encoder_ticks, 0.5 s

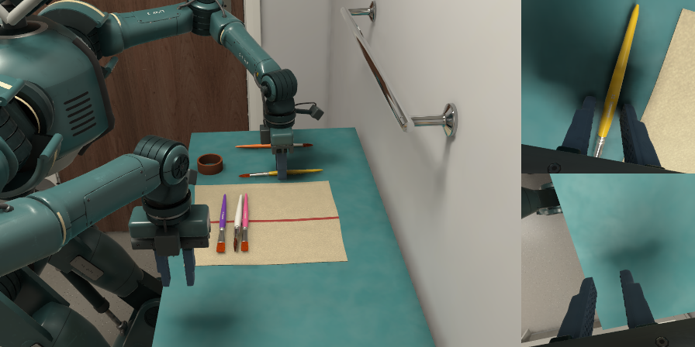R joints 113 76 -116 137 -89 83 -30, 306 -276 93, 1 1 -100, 100 0 1, 26. L joints 93 38 -110 96 -90 72 61, 478 175 13, 1 0 -100, 6 -100 0, 27. Torso joints 334. Base. Camera 451 -951 679, -2 86 -51, 100 0 -3
3329,2917,727,3611,1030,2988,1702,26,3103,2480,801,3139,1021,2865,2744,27,334,0,0,2048

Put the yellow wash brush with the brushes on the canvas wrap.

3329,2917,727,3611,1030,2988,1703,26,3102,2480,801,3139,1020,2864,2741,8,334,0,0,2048
